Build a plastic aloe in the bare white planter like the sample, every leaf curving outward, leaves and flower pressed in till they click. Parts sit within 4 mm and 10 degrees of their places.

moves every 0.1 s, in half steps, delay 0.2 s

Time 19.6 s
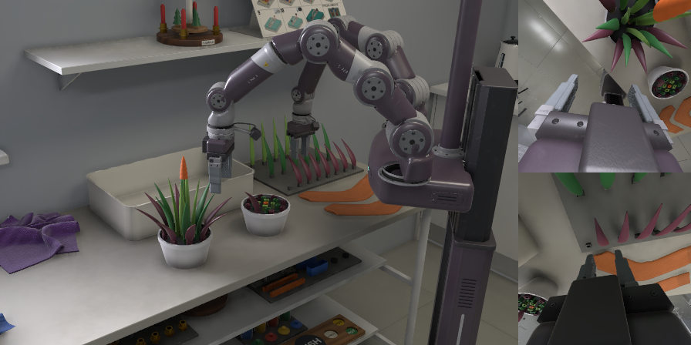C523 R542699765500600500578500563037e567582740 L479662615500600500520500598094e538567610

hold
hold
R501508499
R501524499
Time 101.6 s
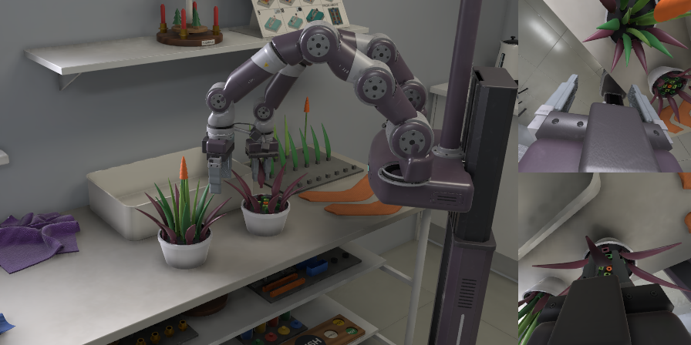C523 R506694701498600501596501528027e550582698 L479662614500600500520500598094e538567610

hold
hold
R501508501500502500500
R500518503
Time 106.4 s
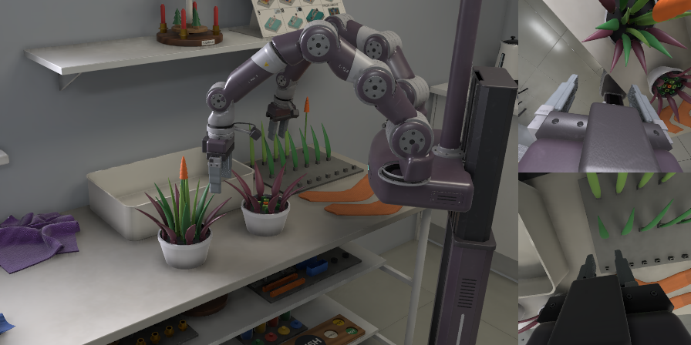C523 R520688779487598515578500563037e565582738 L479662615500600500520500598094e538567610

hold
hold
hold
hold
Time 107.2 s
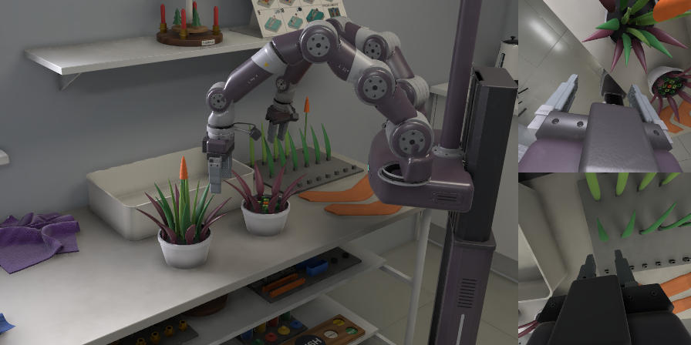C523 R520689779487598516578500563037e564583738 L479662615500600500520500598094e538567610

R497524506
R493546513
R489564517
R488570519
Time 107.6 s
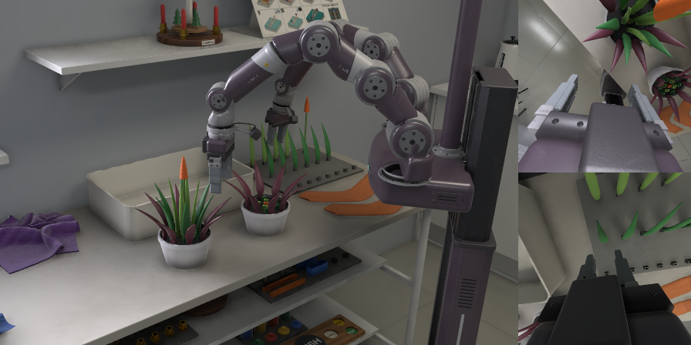C523 R519694781487598516578500563037e562588740 L480662615500600500520500598094e538567610

R486564517
R490544510
R496524504
R499508501
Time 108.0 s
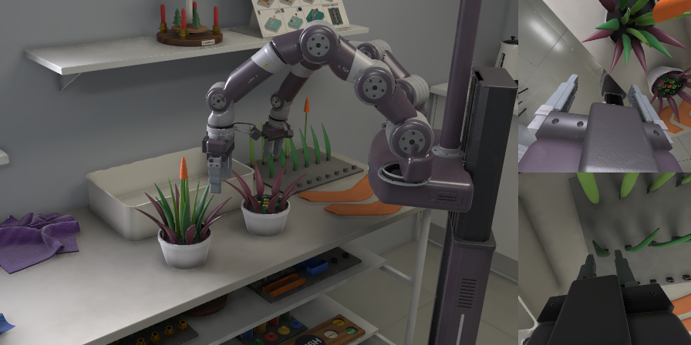C523 R516708784487598516578500563037e559601744 L479662615500600500520500598094e538567610

R501500499
hold
R501498499500500500463
hold
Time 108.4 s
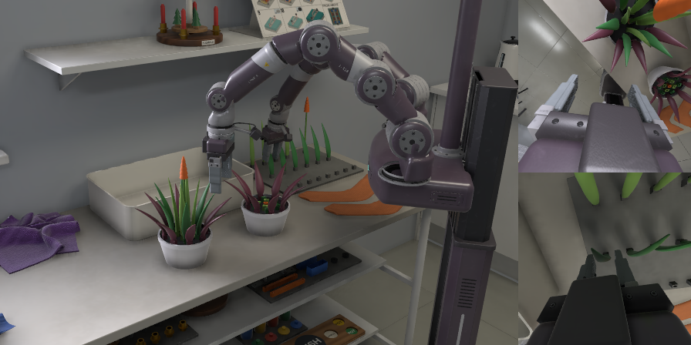C523 R516709785487598516578500563037e558602744 L480662615500600500520500598094e538567610

hold
hold
hold
R503494497501500501500
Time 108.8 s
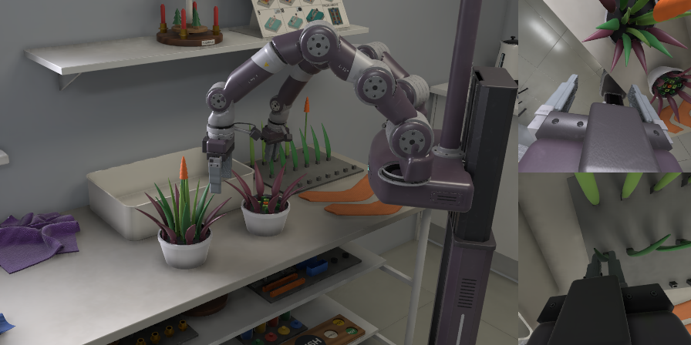C523 R516709785487598516578500563016e558602744 L479662615500600500520500598094e538567610

R503490497503500503500
R503482497
R501474499
R501470499
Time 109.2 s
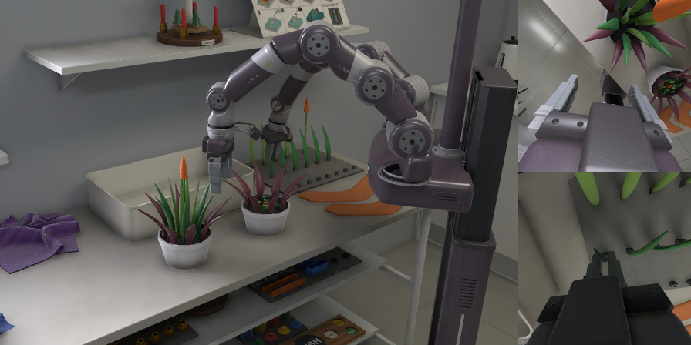C523 R516708785486597517578500563016e559600744 L479662615500600500520500598094e538567610

R501468499
R501474499
R501480499
hold
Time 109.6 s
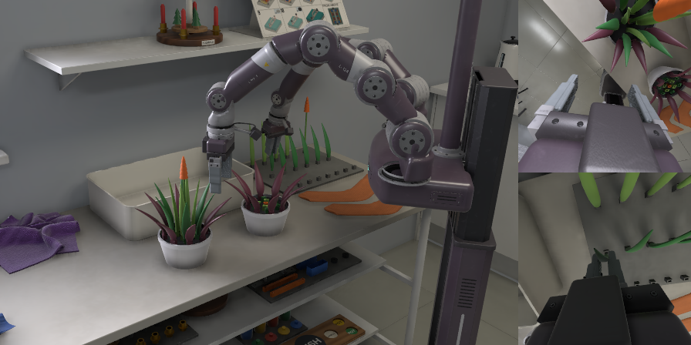C523 R516702785486597518578500563016e560595743 L479662615500600500520500598094e538567610

R501494499
hold
hold
R504484496
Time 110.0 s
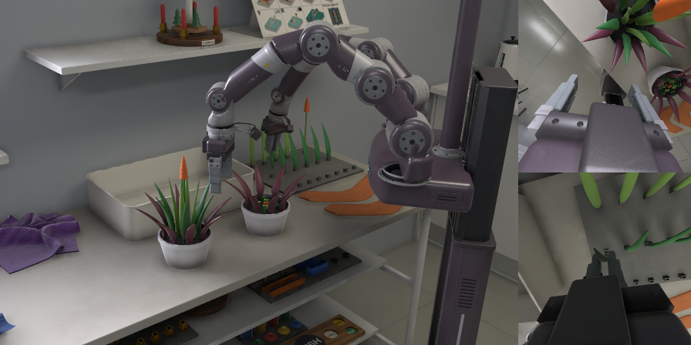C523 R516700785486597517578500563016e560594743 L479662615500600500520500598094e538567610

R507470490501498501500
R516456466500488500500
R526448437500474500500
R533448415500456500500
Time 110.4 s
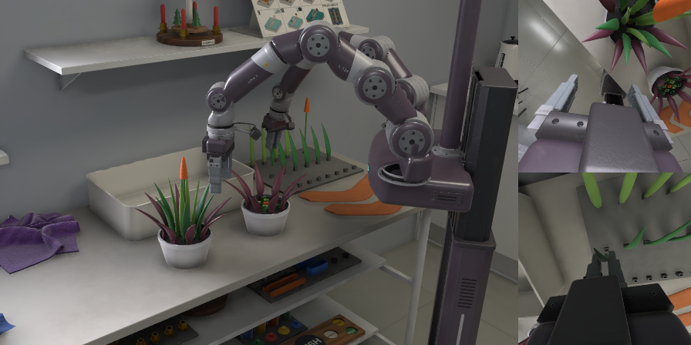C523 R518695781485597517575500566016e562588740 L479662615500600500520500598094e538567610

R537456405499440499500
R539464400500434497500
R541470401500434497500
R538472398499432499500
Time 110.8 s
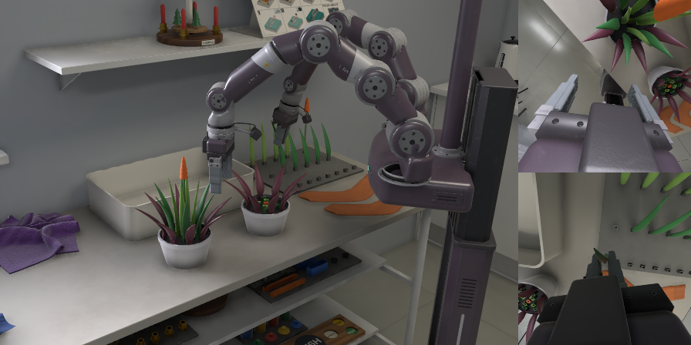C523 R525686762479597511543499590016e569574731 L480662614500600500520500598094e538567610

R533470394499430499500
R526470393499432499500
R518470390497432497500
R508470389497432497500
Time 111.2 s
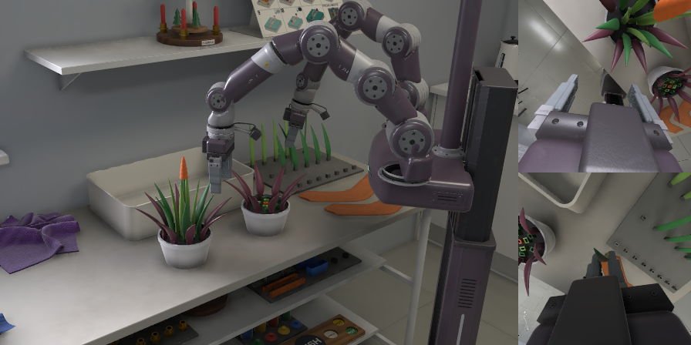C523 R532680739477597501494498600016e577566719 L480662615500600500520500598094e538567610

R498470391497432500500
R488472393497432500500
R481470394499432499500
R471470396500430500500
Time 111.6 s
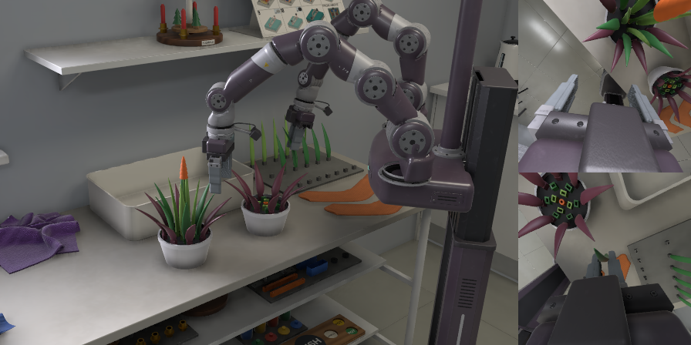C523 R531674716481598489446499584016e580562708 L479662614500600500520500598094e538567610

R464470398497430500500
R459472401497430500500
R456478404497432500500
R454486402497432500500
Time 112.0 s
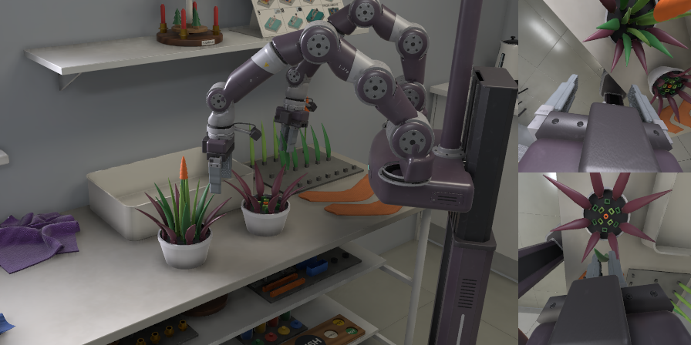C523 R524668694489598482412499547016e577561700 L479662614500600500520500598094e538567610

R457496408499434501500
R467514428499446501500
R477534448497458500500
R491556475497472503500
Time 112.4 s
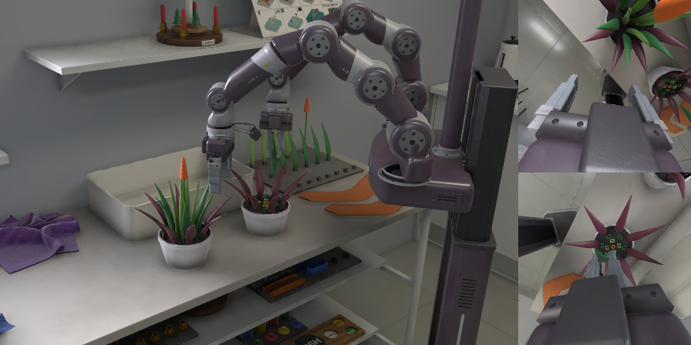C523 R514667676500598479400500501016e567567692 L479662614500600500520500598094e538567610

R498570493497482503500
R503560500499490501500
R501538501
R503518500
